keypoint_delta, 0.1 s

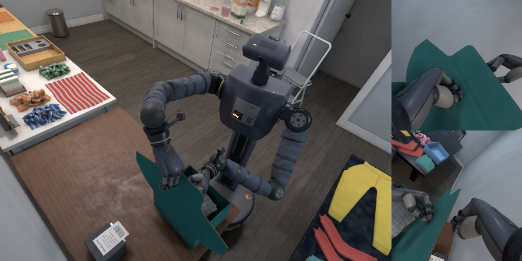R -12 647 407, -12 99 -12, 70 0 -71, 0, tips 14 39 124, 22 48 125, 4 49 125, -13 51 121, -28 53 109. L 27 737 438, -95 -13 -30, -30 0 95, 0, tips 13 -39 124, 21 -48 125, 4 -49 125, -12 -51 121, -28 -53 109. Base. Camera 1057, 8 71 70, 99 -11 0

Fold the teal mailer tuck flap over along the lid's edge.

R503499505t500503499i500502500m500500500r500500500l500500500 L500499501t501496499i500498500m500499500r500500500l500501500 B500500500
